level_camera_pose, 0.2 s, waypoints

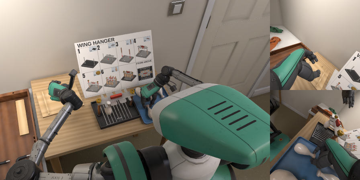R 159 1142 875, 5 99 -13, -94 0 -35, 6, tips 15 32 124, 16 62 125, 7 44 67, -10 41 59, -21 41 54. L -252 952 823, 12 64 76, 99 -1 -15, 29, tips 15 -24 124, 24 -69 125, 6 -69 125, -10 -40 66, -22 -40 60. Base. Camera 1166, 6 76 65, 100 -8 0
R540785469505599487406500465006t500500500i500500500m500500500r500500500l500500500 L437738456512564576599499485029t500500500i500500500m500500500r500500500l500500500 B500500500

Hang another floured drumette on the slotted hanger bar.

R539778469504599487406500465000t501506499i501495499 Lr500499498
